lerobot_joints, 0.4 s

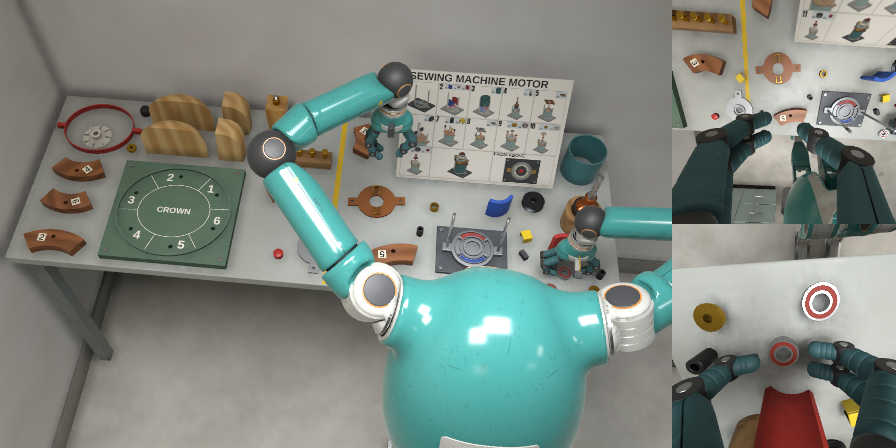R joints 82 74 -92 128 72 -65 -13, 344 -238 16, 0 0 -100, 1 100 0, 46, tips 0 -32 129, 12 31 130, -12 31 130. L joints 123 74 -90 103 -66 90 -36, 456 221 308, 0 0 -100, 0 -100 0, 27, tips 0 23 146, 12 -21 147, -12 -21 147. Torso joints 458. Base. Camera -586 227 1668, 52 6 -85, 10 -100 -1
{"right_j1.pos": 82.2, "right_j2.pos": 74.5, "right_j3.pos": -92.1, "right_j4.pos": 128.4, "right_j5.pos": 71.9, "right_j6.pos": -65.4, "right_j7.pos": -13.1, "right_grip.pos": 36, "right_thumb_x.pos": 0.0, "right_thumb_y.pos": -32.2, "right_thumb_z.pos": 129.4, "right_index_x.pos": 11.5, "right_index_y.pos": 30.7, "right_index_z.pos": 130.3, "right_middle_x.pos": -11.5, "right_middle_y.pos": 30.8, "right_middle_z.pos": 130.3, "left_j1.pos": 122.9, "left_j2.pos": 74.3, "left_j3.pos": -89.6, "left_j4.pos": 103.5, "left_j5.pos": -65.7, "left_j6.pos": 90.0, "left_j7.pos": -36.4, "left_grip.pos": 22, "left_thumb_x.pos": 0.0, "left_thumb_y.pos": 23.0, "left_thumb_z.pos": 145.7, "left_index_x.pos": 11.5, "left_index_y.pos": -21.3, "left_index_z.pos": 146.7, "left_middle_x.pos": -11.5, "left_middle_y.pos": -21.3, "left_middle_z.pos": 146.7, "t1.pos": 458.0, "forward.pos": 0.0, "left.pos": 0.0, "turn_left.pos": 0.0}

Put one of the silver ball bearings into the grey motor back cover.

{"right_j1.pos": 81.2, "right_j2.pos": 73.7, "right_j3.pos": -92.5, "right_j4.pos": 127.7, "right_j5.pos": 70.6, "right_j6.pos": -64.8, "right_j7.pos": -12.9, "right_grip.pos": 36, "right_thumb_x.pos": 0.0, "right_thumb_y.pos": -32.2, "right_thumb_z.pos": 129.3, "right_index_x.pos": 11.5, "right_index_y.pos": 31.0, "right_index_z.pos": 130.4, "right_middle_x.pos": -11.5, "right_middle_y.pos": 31.0, "right_middle_z.pos": 130.4, "left_j1.pos": 122.9, "left_j2.pos": 74.3, "left_j3.pos": -89.6, "left_j4.pos": 103.5, "left_j5.pos": -65.7, "left_j6.pos": 90.0, "left_j7.pos": -36.4, "left_grip.pos": 22, "left_thumb_x.pos": 0.0, "left_thumb_y.pos": 23.5, "left_thumb_z.pos": 146.0, "left_index_x.pos": 11.5, "left_index_y.pos": -21.7, "left_index_z.pos": 146.8, "left_middle_x.pos": -11.5, "left_middle_y.pos": -21.7, "left_middle_z.pos": 146.8, "t1.pos": 457.9, "forward.pos": -0.1, "left.pos": 0.1, "turn_left.pos": 0.0}
